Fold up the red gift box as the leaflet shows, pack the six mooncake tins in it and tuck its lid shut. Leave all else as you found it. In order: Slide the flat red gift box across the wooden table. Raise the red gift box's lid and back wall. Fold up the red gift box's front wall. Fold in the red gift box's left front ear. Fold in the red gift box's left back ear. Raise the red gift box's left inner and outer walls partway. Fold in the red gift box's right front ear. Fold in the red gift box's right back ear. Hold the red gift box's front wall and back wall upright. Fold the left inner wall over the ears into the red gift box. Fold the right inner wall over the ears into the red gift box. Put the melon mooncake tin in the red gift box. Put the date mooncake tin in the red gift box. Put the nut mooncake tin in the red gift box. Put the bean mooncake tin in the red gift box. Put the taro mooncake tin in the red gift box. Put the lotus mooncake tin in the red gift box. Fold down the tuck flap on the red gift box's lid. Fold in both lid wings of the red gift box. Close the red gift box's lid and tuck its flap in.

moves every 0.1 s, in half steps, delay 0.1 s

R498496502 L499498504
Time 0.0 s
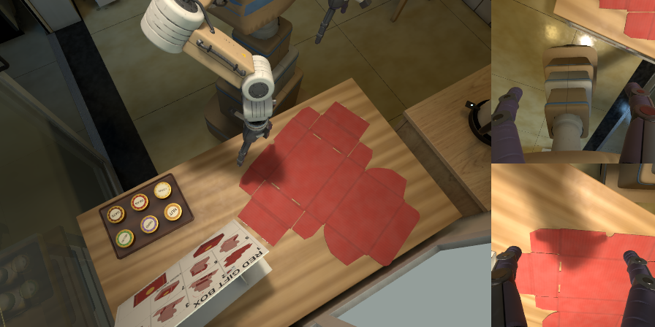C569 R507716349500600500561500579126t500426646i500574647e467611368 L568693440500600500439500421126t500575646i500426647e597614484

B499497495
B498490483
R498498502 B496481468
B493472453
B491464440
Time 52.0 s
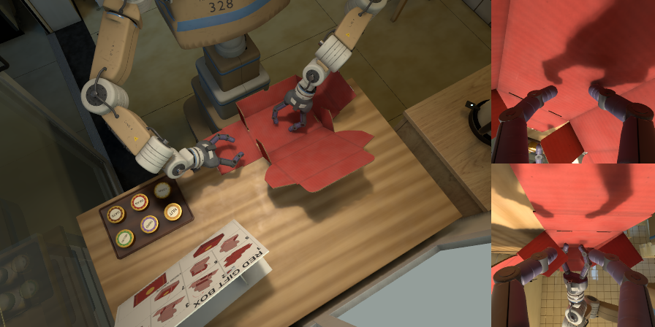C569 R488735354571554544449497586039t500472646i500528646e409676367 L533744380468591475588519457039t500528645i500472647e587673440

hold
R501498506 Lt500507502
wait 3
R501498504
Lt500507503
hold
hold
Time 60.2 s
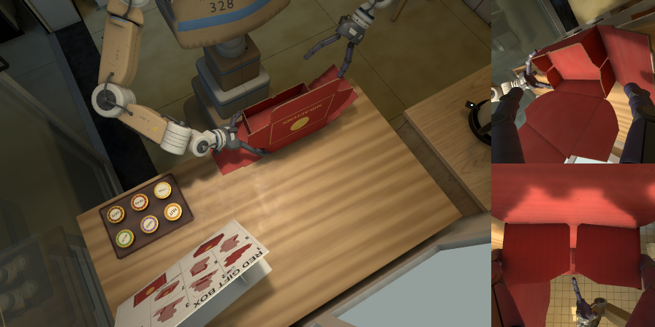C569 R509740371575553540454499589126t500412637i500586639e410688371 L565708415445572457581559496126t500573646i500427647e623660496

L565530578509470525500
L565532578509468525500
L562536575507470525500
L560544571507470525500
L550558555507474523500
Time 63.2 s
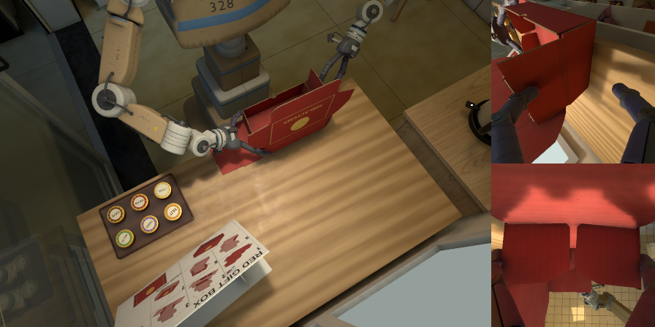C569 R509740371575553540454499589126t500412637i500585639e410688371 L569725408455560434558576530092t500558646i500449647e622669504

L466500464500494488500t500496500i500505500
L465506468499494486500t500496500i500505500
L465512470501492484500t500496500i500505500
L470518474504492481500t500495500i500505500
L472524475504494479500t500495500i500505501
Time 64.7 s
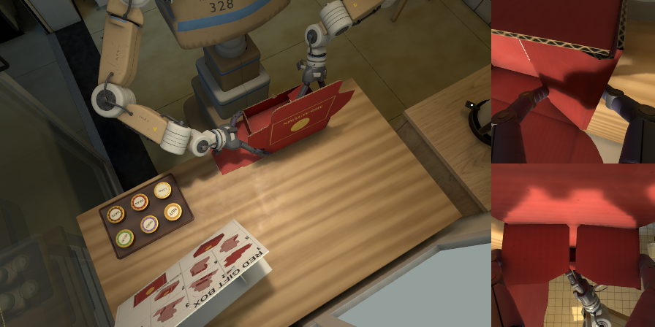C569 R509740371575553539454499589126t500412637i500585639e410688371 L556738392503582443586528544062t500539646i500461647e602669450

L501514504510500481500t500495499e460472455
L503510505509500484500t500494499i500509499e464476465
L505508505507500486500t500493499i500508499e468480472
L505506505508498488500i500507499e473486477
L506506507506498491500t500495500i500507499e478488482
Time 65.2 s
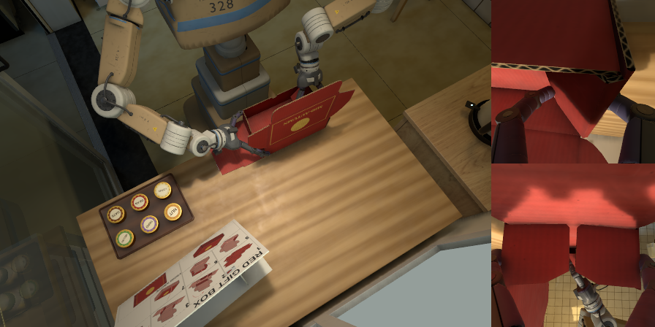C569 R509740371575553539454499589126t500412637i500585639e410688371 L557741392514585449588512545047t500533645i500470646e594663442

L505504505504500491500t500495500i500509499e483488485
L505502505504500491500t500495499i500510498e483486485
L506500507504500491500t500495499i500511498
L507498507t500494499i500511498e491486494
L507498507t500493499i500512498e500482498
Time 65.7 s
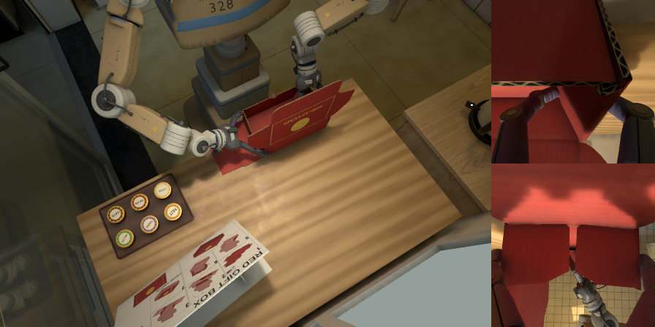C569 R509740371575553540454499589126t500412637i500585639e410688371 L558742393522586453589502546032t500526645i500477645e588659438

L507498507t500493499i500512497e500482500
L507498507t500493498i500513496e504486501
Lt500492498i500513496e502486500
L505496505t500492498i500513496
Lt500492498i500512496
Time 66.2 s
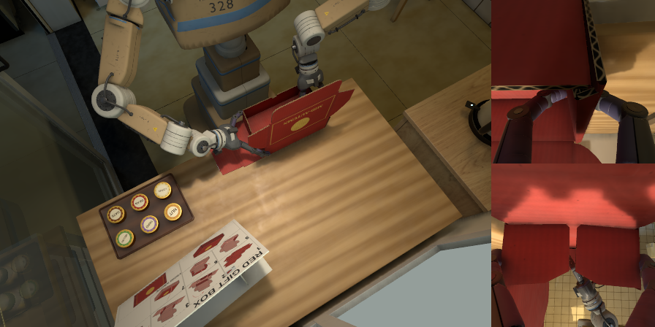C569 R509740371575553540454499589126t500412637i500585639e410688371 L560742394523586453589502546015t500518643i500487644e588656437

Lt500491498i500512496
Lt500490497i500511496
Lt500490497i500510496
Rt500505503i500492504 L498498502498500498500t500492498i500509497
Rt500502501i500497501 L499502504488504492500e481494490
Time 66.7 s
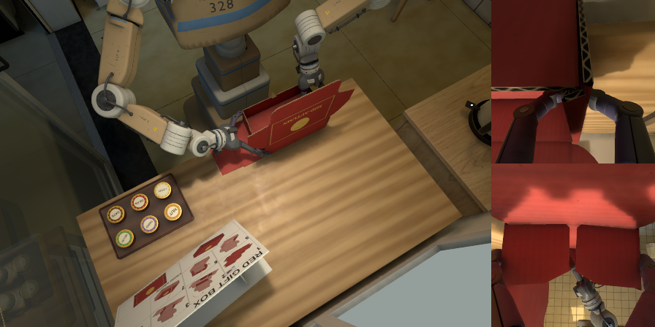C569 R508740371575553540454499589126t500412637i500585639e410688371 L561742394523586453589502546005t500514643i500493643e589655438

Rt500499499i500501499 L497506505477506486500i500509497e463498479
Rt500497497i500503498 L497510507472506485500t500495499i500505499e452504473
Rt500496497i500504498 L497514507475506487500t500496499i500504499e442512475
L499514504481504490500
L498514502489502494500t500494498i500506498
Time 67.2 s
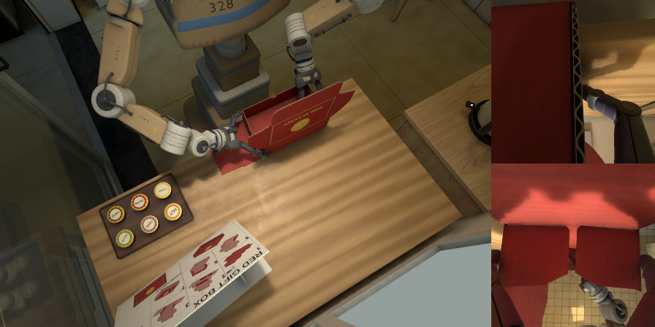C569 R508740371575553539454500589126t500408634i500588637e410688371 L560744394528573438591500542005t500514644i500492644e579656433

Rt500499499i500501499 L499516504493500497500t500493498
L499520504493500497500t500494498
Rt500501500i500499500 L501520504t500495499
Ri500498501 L502518502
Rt500501501
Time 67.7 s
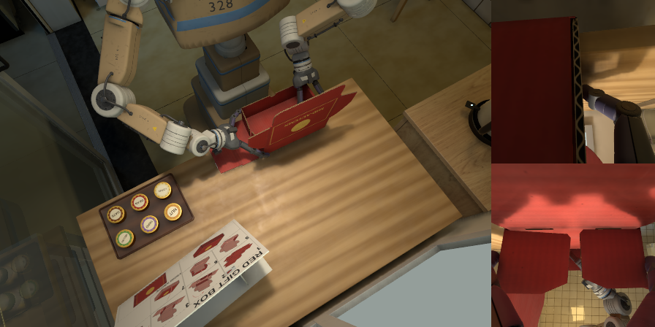C569 R508740371575553539454500589126t500406633i500592634e410688371 L560745394529570435591500541005t500515645i500493644e576658432

Li500504499
Ri500497502 Lt500495498
hold
hold
R502496500i500497502
Ri500497502
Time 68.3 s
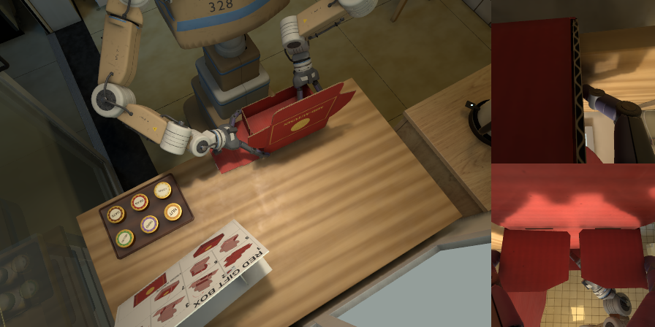C569 R508740371575553539454500589126t500407634i500591635e410688371 L560745394529571435591500541005t500515645i500494644e576658432

hold
Ri500497502
hold
Rt500492493i500508496 L504514499496498499500t500497499i500502499
Ri500511494 L506510499504498501500t500499500i500501500
Rt500493494i500512493 L506504499509500504500t500502500i500498500
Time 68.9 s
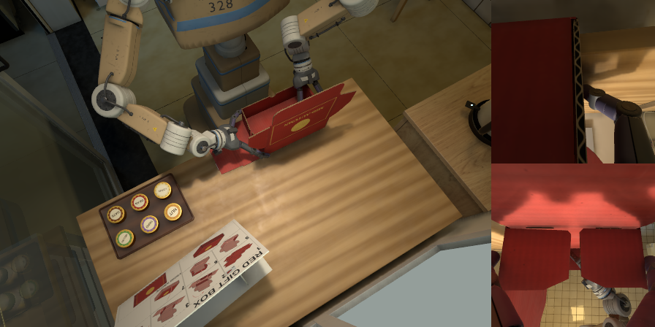C569 R508740370575553539454500589126t500404631i500595634e410688371 L560746394528572437591500541006t500516645i500493644e577657432

Ri500505496 L506496499511500506500t500505500i500496500
R483492497t500498499 L502486500509500504500t500512500i500486501
R456482487 L500478502504500501500t500512500i500478501
R435472481504504501500 L498464502504502501500t500508500i500483501
R427466484511512506500 L499450504507502505500i500490501
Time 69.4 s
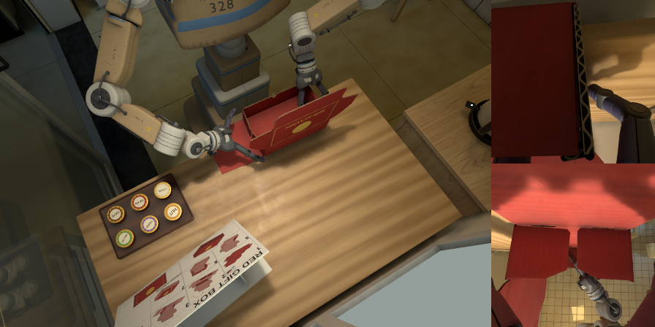C569 R501737367576553539455499589126t500398626i500601629e404685372 L560742394525579445591499541036t500528646i500475646e582650434

R429462492520522510500 L501436506511504506500e522436518
R433456500530530514500 L502426508516506507500e528428527
R438456507536534517500 L494428501519504512500
R438458509536536517500 L484438491518500519500
R438464507538536515500 L473456477515498525500
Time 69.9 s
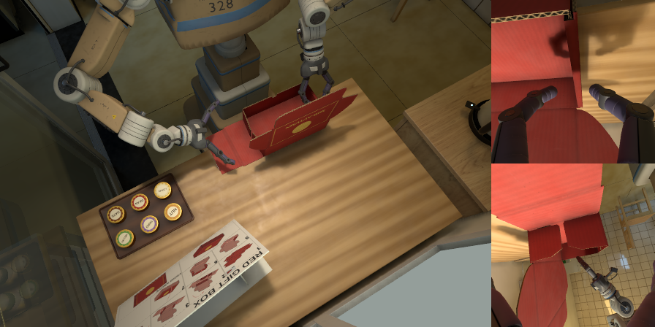C569 R483727367578554531483470594126t500398626i500601629e385677379 L559725394515588456592503538040t500529646i500472646e589635441

R436472507537536513500 L463476467513494532500
R435486509539536512500 L457490460510490537500
R433500512541536510500 L455494458510490537500
R431512512542536508500 L455494458510490537500
R429516511542536506500 L455494458508490537500
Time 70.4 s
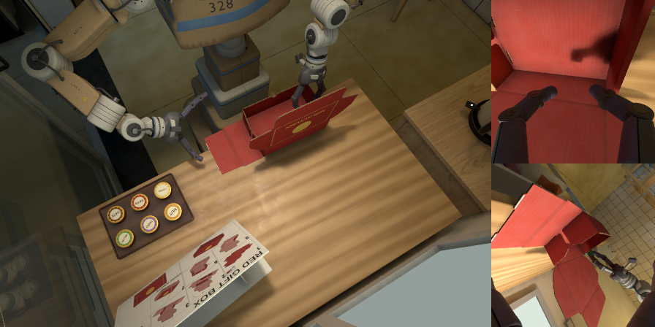C569 R465725368582552524517438577126t500398626i500601629e370665390 L547722384490593466585526547040t500529646i500472646e592638441

R431518512540536506500 L457502462507490533500
R431518512540536506500 L463516467506492529500
R431520512540536508500 L473528477505494524500
R431520512540536506500 L485536489503496514500e492532491
R443532510538534504500 L496538499
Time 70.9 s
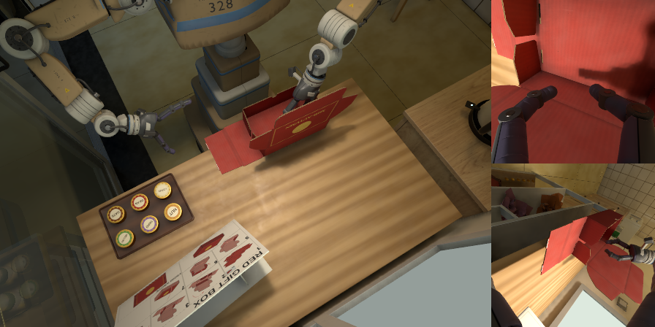C569 R449730370585550516539419544126t500398626i500601629e365654395 L538726376471591470574541554040t500529646i500472646e590646439

R458554505535532503500 L498538502
R483572497527526503500 L500536502
R505580493518520500500 L500538502
R519584492510514500500 L501536504
R525586491508512500500 L503538504
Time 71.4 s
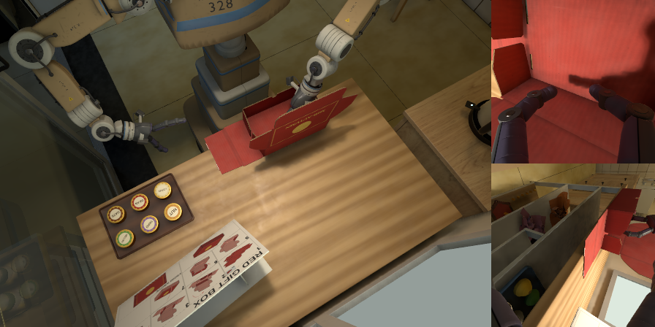C569 R443747369587548508547412512126t500398626i500601629e365661395 L537737375471591470573541554040t500529646i500472646e589653438

R524582489508512500500 L501532504
R524582489508512500500 L501524504
R519564494506508499500 L501514504
R510528498502504500500 L500508502t500501501
hold
